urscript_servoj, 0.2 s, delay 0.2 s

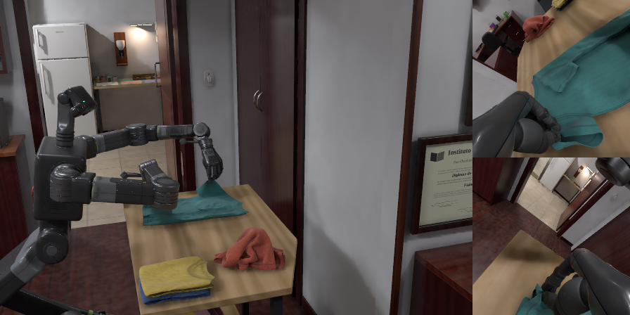R joints 90 12 -91 110 69 -47 17, 354 161 32, 1 12 -99, 7 99 12, 0, tips 15 35 123, 21 48 125, 8 47 124, -12 47 122, -28 49 110. L joints 100 33 -87 56 115 -73 -62, 643 199 84, 5 8 -100, -17 98 7, 0, tips 15 -39 125, 22 -52 126, 5 -46 125, -12 -47 122, -28 -49 109. Torso joints 180. Base. Camera 210 -1874 834, 25 92 -30, 96 -27 -3
servoj([1.5762, 0.2076, -1.5942, 1.9132, 1.1966, -0.8238, 0.2894]) # right
rq_move(255) # right
set_thumb([0.015, 0.035, 0.123]) # right
set_index([0.021, 0.048, 0.125]) # right
set_middle([0.008, 0.047, 0.124]) # right
set_ring([-0.012, 0.047, 0.122]) # right
set_little([-0.028, 0.049, 0.110]) # right
servoj([1.7470, 0.5823, -1.5182, 0.9850, 2.0105, -1.2757, -1.0828]) # left
rq_move(255) # left
set_thumb([0.015, -0.039, 0.125]) # left
set_index([0.022, -0.052, 0.126]) # left
set_middle([0.005, -0.046, 0.125]) # left
set_ring([-0.012, -0.047, 0.122]) # left
set_little([-0.028, -0.049, 0.109]) # left
set_torso([0.180])
set_base([0.000, 0.000, 0.0000])

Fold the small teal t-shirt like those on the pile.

servoj([1.5530, 0.2781, -1.5777, 1.9685, 1.1774, -0.7750, 0.2763]) # right
set_thumb([0.021, 0.072, 0.104]) # right
set_index([0.018, 0.026, 0.113]) # right
set_middle([0.005, 0.038, 0.119]) # right
servoj([1.8191, 0.5163, -1.5692, 1.0181, 1.9914, -1.2848, -1.0196]) # left
set_thumb([0.021, -0.082, 0.101]) # left
set_index([0.018, -0.027, 0.113]) # left
set_middle([0.005, -0.035, 0.119]) # left
set_ring([-0.012, -0.048, 0.122]) # left
set_base([0.000, 0.000, -0.0003])
